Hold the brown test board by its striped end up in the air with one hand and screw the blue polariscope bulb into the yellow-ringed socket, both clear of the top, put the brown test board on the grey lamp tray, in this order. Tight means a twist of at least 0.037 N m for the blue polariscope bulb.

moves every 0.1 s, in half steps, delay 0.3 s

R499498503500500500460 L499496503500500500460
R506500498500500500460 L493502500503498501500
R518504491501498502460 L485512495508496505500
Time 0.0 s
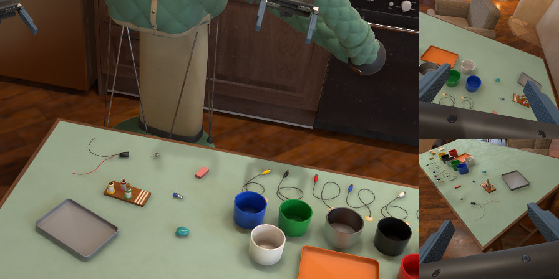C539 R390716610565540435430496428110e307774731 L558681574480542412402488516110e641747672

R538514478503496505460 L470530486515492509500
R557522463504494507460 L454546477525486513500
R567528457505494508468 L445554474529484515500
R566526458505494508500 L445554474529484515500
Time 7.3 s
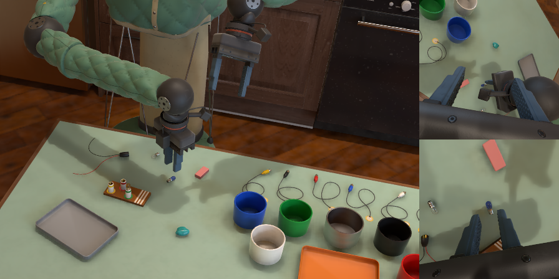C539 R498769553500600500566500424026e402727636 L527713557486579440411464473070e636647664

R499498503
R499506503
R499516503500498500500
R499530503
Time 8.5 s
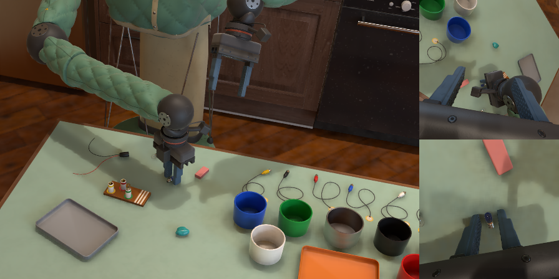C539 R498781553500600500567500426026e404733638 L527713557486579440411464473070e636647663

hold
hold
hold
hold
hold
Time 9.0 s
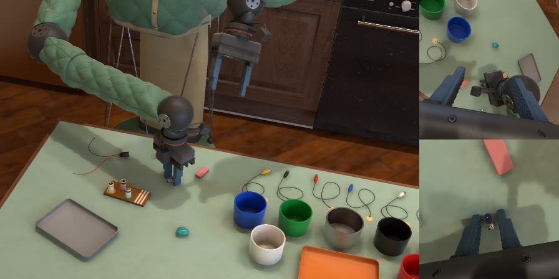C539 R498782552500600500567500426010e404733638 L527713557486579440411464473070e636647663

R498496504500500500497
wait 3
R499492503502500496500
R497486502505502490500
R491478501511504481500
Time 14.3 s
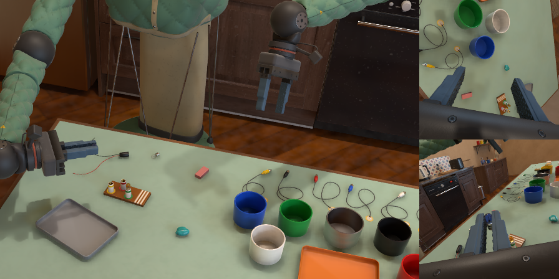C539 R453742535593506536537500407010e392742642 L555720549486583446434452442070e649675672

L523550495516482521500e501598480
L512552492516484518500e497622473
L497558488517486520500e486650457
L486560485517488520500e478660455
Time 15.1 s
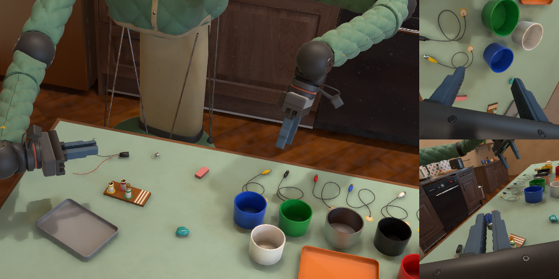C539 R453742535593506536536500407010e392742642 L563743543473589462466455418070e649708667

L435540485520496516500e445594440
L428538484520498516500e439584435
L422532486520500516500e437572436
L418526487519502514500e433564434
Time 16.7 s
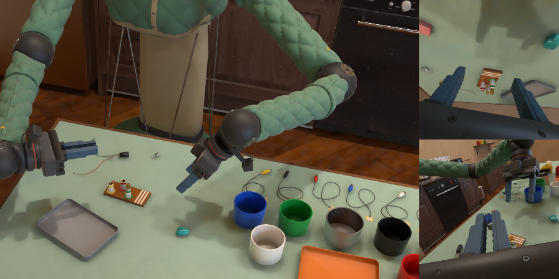C539 R453742535593506537537500407010e392743642 L502763532446584509472492404070e606743625

L452486503506504501500e452498467
L460486504504504500500
L466486503503504501500
L473490503
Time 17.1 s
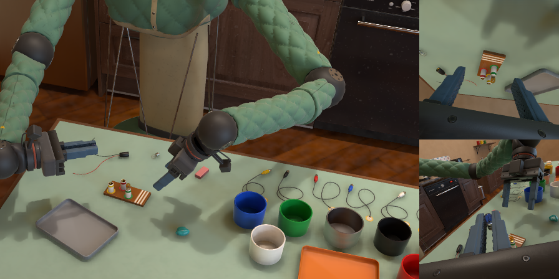C539 R453742535593506536537500407010e392743642 L490761532445582515469497405070e599742620

L482492502502502499500
L491492504
hold
L498496504
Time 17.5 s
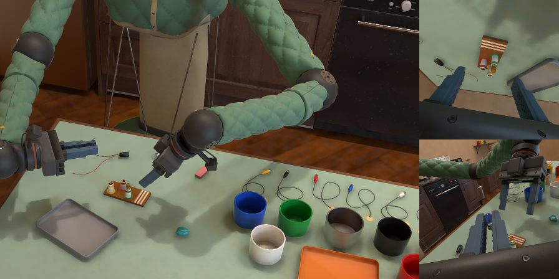C539 R453742535593506536537500407010e392743642 L483759532446582519466499406070e594742616

hold
hold
L497508502500500500494
L495522503
L493540504e488518500
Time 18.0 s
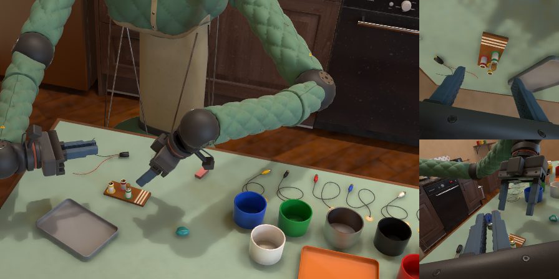C539 R453742535593506536537500407010e392743642 L482759533446582520466500406070e592742615

L492552505498498501500e489522502
L490558507e489526505
L490560507
L491550504
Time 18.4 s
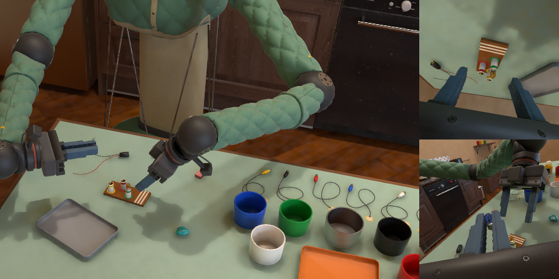C539 R453742535593506536537500407010e392743642 L481765533446582520466500406064e592744616

L492542505
L495524503
L498512504
hold
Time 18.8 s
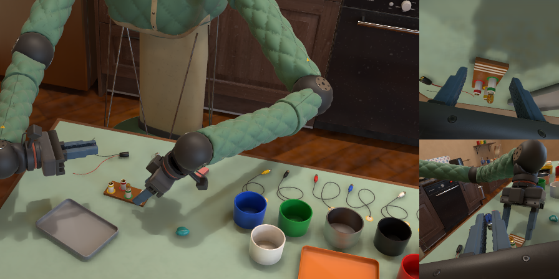C539 R453742535593506536537500407010e392743642 L479777533446582519467500406064e592748618

L499500503
L498496501500500500460
L498496501500500500460
L499496503500500500460
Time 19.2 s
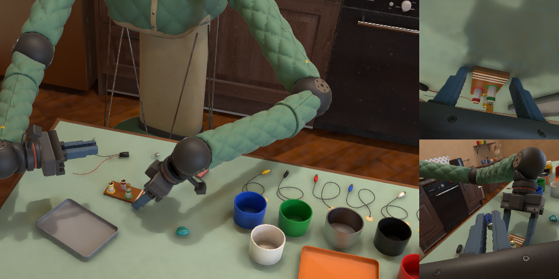C539 R453742535593506536537500407010e392743642 L479780534446582519467500406064e592750618

L499496503500500500460
L499496503500500500490
L499496503500500500490
L499496503500500500490
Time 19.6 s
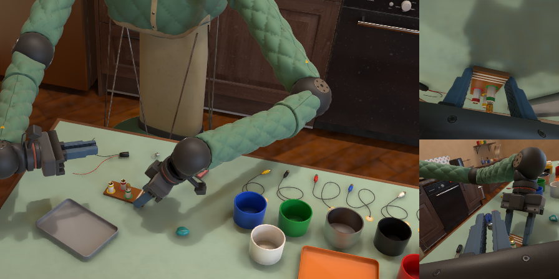C539 R453742535593506536537500407010e392743642 L479780534446582519467500406049e592750618

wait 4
L499486503
R500496507 L499472503
R505498508 L498450501
R509500511 L501434502
R518506512 L501426502
R523510514501500497500 L501428502
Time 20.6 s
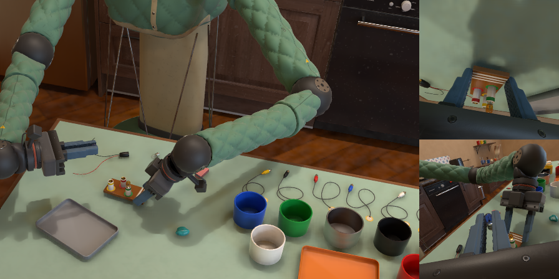C539 R453742535593506536537500407010e392743642 L479777534446582519467500406049e592749618

R529512515 L499444503
R528512513 L498460501
R519508511 L499480503
R514504510
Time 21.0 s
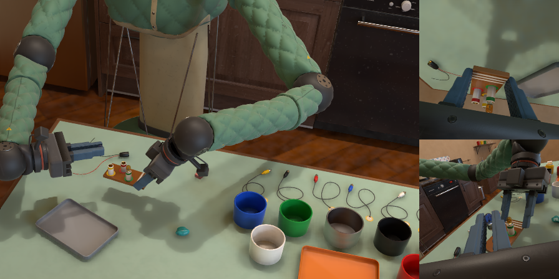C539 R457744537593505537537500407010e392746643 L479763533446582519467500406049e592745616

L499496503
hold
hold
hold
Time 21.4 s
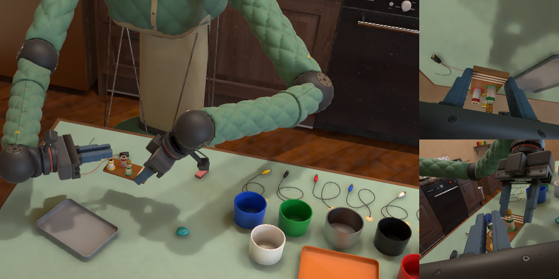C539 R461747538593505537537500407010e394750645 L479760533446582519467500406049e591743615

hold
hold
R499494506
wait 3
R499498506
R500502504
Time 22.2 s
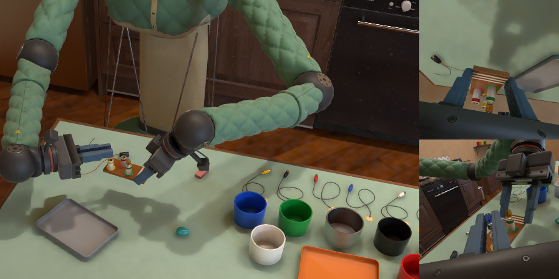C539 R461746538593505537537500407010e394750645 L479760533446582519467500406049e591743615

R500504504498500501500
R500506504499500503500
R498506504
R498508504
R500506504
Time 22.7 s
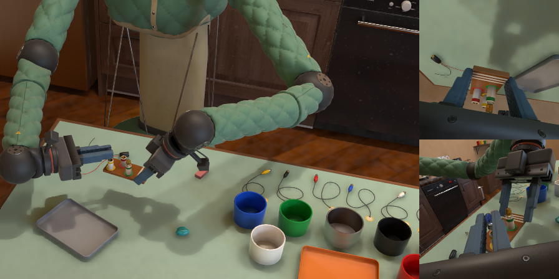C539 R461747538593506537537500407010e394750645 L479760533446582519467500406049e591743615

R502506506
R499502506
R499500506
hold
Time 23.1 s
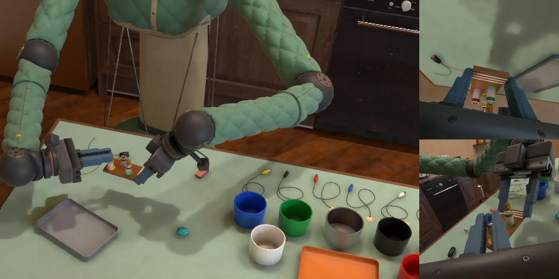C539 R461750538593506536537500407010e394750645 L479760533446582519467500406049e591743615

hold
R498496504498500501510
hold
R498496504500500500500
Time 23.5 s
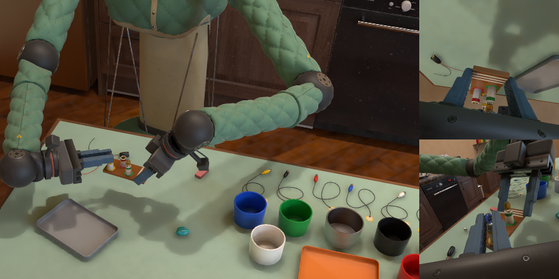C539 R461751538593506537537500407010e394750645 L479760533446582519467500406049e591743615

hold
R499494506498500504500
R499494506495500510500
R499496506491500520500
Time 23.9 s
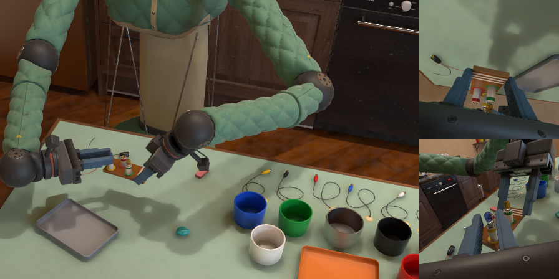C539 R461751538593506537537500407020e394750645 L479760533446582519467500406049e591743615

R499498503490500528500e507462486
R499496503487500535500 Le488498493
R500496504485500536500
R498494504485500536500
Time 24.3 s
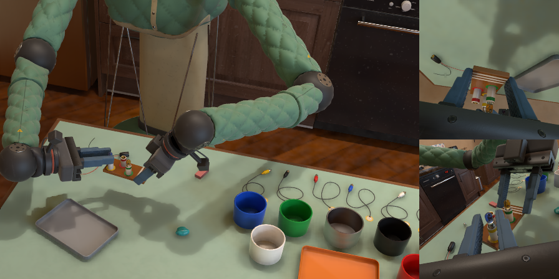C539 R461751538592517536537500407020e392749644 L479760533446582519467500406049e591743615

R498498504485500536500
R497496502487500535500
R498496504487500535500
R498496504485500536500
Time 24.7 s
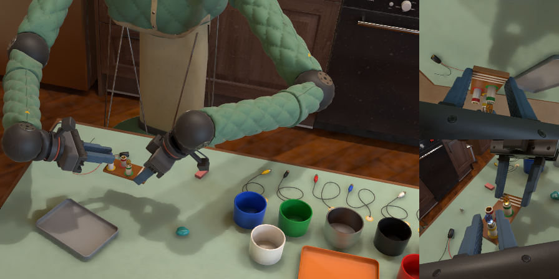C539 R461751538584543533537500407020e388744643 L479760533446582519467500406049e592742615

R498496504485500536500
R498494501485500536500
R499496503485500536500
R498496504485500536500
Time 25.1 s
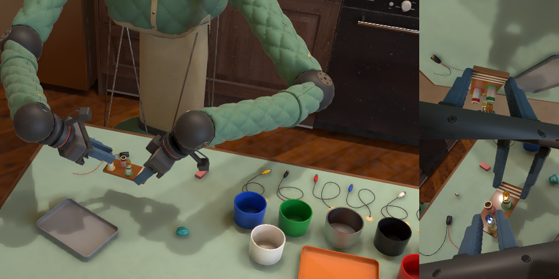C539 R461751538570565528537500407020e384738642 L479760533446582519467500406049e592742615

R498496504485500536500
R497494502485500536500
R497496502487500535500
R497496502487500535500
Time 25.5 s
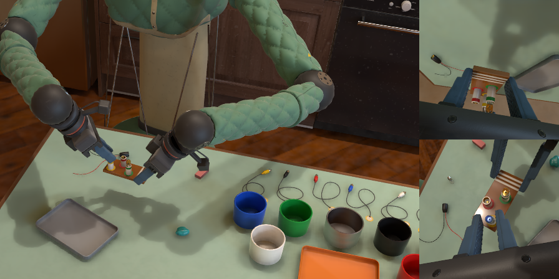C539 R461751538551584520537500407020e381731641 L479760533446582519467500406049e592742615

R498496504485500536500
R499494503485500536500
R499494503485500536500e531474489
R499494503487500532500
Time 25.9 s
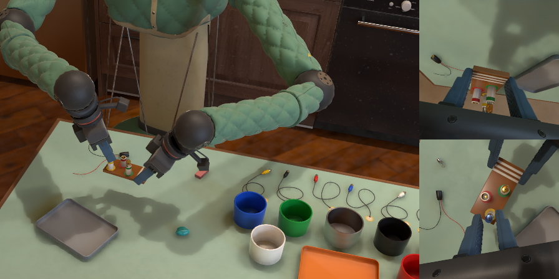C539 R460751538529595512537500407020e381724639 L479760533446582519467500406049e592742615

R498498504490500525500
R497494502493476514500
R499496503495434508500
R499496503498402501500
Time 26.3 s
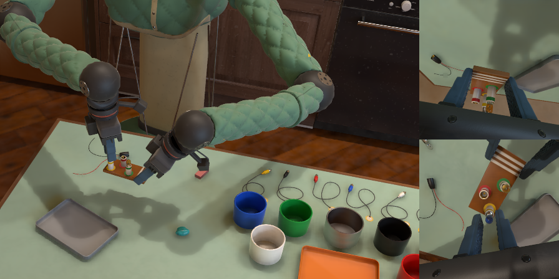C539 R460751538505600502536500407020e383718638 L479760533446582519467500406049e592743615

R499496503500390500500
R498496504500390500500
R500496504500392500500e520494494
R499496503500390500500
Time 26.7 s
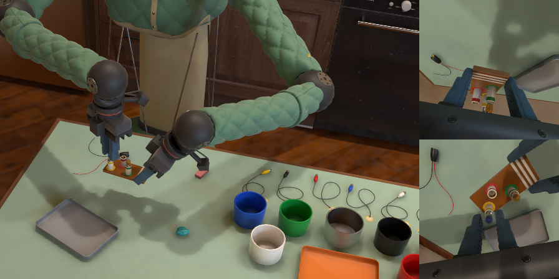C539 R460751537500600500576500435020e383713637 L479760533446582519467500406049e592743615

R499498503500386500500
R498496504500414500500
R498496504500456500500
hold
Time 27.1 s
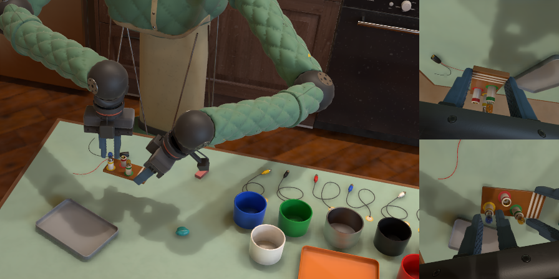C539 R460751538500600500600500508020e382711637 L479760533446582519467500406049e592743615

hold
hold
R499496503499500498487
hold
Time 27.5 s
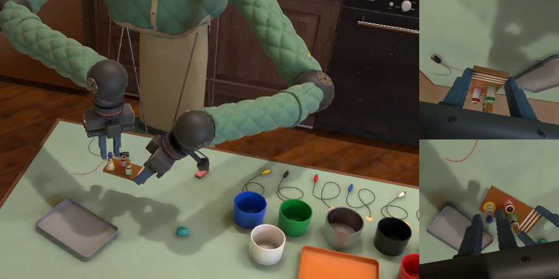C539 R460751538500600500593500537020e381709637 L479760533446582519467500406049e592743615

hold
hold
R499498503500524500500
R499498503500566500500e527516494
R499496503500600500500
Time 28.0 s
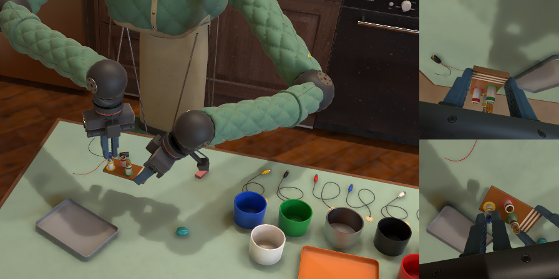C539 R460751538500600500593500537010e381709637 L479760533446582519467500406049e592743615

R499496503500614500500
R498496504500612500500
R499498503500614500500e525520498
R499498503499612498500
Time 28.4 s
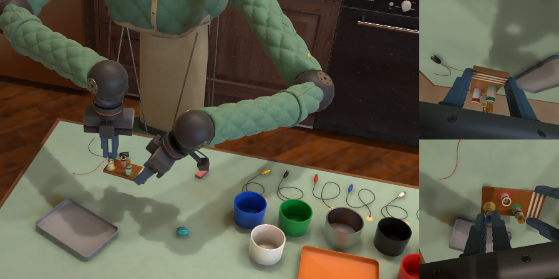C539 R460751537500600500598500478010e382711637 L479760533446582519467500406049e592742615

R499498503499614498500
R498496504500612500500e527522497
R499496503500614500500
R499496503500614500500
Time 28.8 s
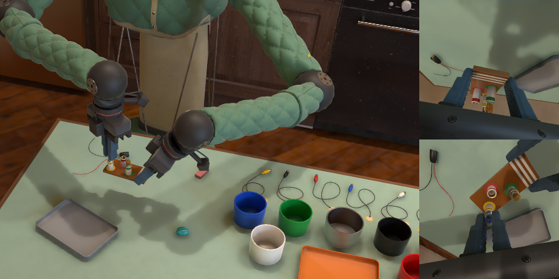C539 R460751537500600500560500420010e383713637 L479760533446582519467500406049e592743615

R499498503500616500500
R498498504500614500500e527520497
R498496504498612501500
R499496503498614501500
